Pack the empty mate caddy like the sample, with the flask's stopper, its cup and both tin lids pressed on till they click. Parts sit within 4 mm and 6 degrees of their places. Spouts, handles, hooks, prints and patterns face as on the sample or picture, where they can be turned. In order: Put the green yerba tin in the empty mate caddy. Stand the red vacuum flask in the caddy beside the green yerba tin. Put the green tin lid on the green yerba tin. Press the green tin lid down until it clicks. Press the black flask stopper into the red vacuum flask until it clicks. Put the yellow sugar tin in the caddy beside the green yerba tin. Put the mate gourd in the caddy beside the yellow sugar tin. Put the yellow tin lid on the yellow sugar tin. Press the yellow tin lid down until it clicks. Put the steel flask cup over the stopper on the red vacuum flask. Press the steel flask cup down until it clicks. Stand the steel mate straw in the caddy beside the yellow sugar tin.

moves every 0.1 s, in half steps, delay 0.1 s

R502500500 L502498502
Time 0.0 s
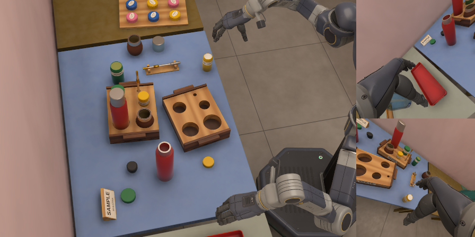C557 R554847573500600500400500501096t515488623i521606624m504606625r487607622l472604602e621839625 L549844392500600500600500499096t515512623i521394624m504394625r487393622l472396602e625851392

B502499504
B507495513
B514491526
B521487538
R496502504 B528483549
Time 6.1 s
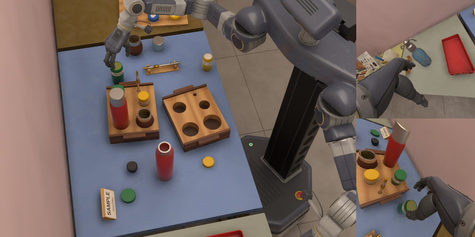C557 R443870565500600499432500427070t515505624i524589625m506589625r490540566l479539560e527842613 L587844358500600500580500560096t515512623i521394624m504394625r487393622l472396602e647851403

R480540522
R495526508
hold
hold
R502498500
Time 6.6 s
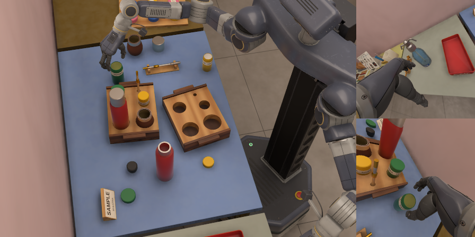C557 R439878569500600500432500427070t515505624i524589625m506589625r490540566l479539560e526846611 L587844358500600500580500560096t515512623i521394624m504394625r487393622l472396602e647851403

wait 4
R504496502
hold
hold
hold
R502510500t500505500i500495500m501495500
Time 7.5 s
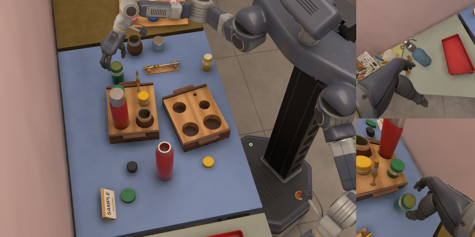C557 R439877569500600500432500427070t515505624i524589625m506589625r490540566l479539560e526846611 L587844358500600500580500560096t515512623i521394624m504394625r487393622l472396602e647851403

R502522500
R502534502t500505500i500495500m500495500
R502540502t500505500i500495500m500495500
R502534502i500495500m500495500
R502524502t500504500i500495500m500495500e502506498
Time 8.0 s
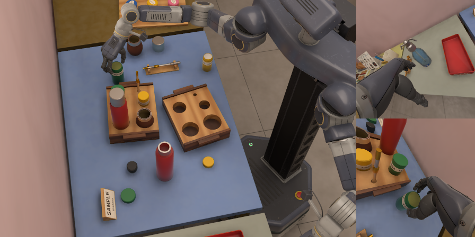C557 R439885569500600500432500427055t515511624i524581625m506582625r490540566l479539560e527849610 L587844358500600500580500560096t515512623i521394624m504394625r487393622l472396602e647851403

R502512502t500504500i500495500m500495500
Rt500504500i500495500m500495500
R502500500t500499500i501500500m500495500
Rt500511499i500495500m500495499r500500499l500500499
Rt502525495i499490498m500491497r500500497l500500497
Rt503535491i498484497m499486495l501500497
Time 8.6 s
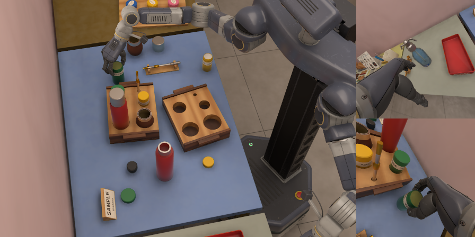C557 R439888569500600500432500427048t515514624i524576626m506576626r490540566l479539560e528850609 L587844358500600500580500560096t515512623i521394624m504394625r487393622l472396602e647851403

Rt503533491r500500497
Rt502533491i498482496m500483495r500500497l501501497
R502496502m500483495r500500497
R504484502500498500500r500500497l500500498
R510466503500492500500r500501497l500500498
